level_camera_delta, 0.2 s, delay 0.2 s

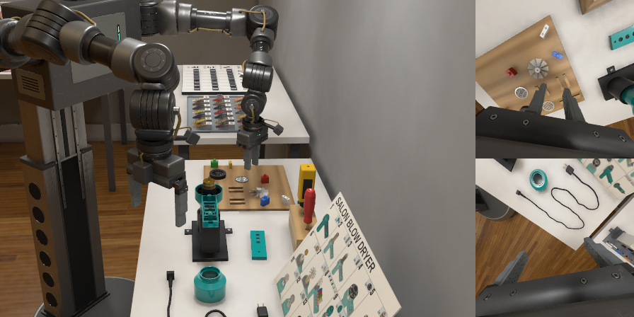R -144 550 923, 0 100 0, 80 0 -60, 110. L 62 756 1566, 0 100 0, -58 0 -81, 33. Base. Camera 900, 1 43 90, 100 -2 0

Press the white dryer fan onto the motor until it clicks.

R499500499 L531557544500496500500 B500500500
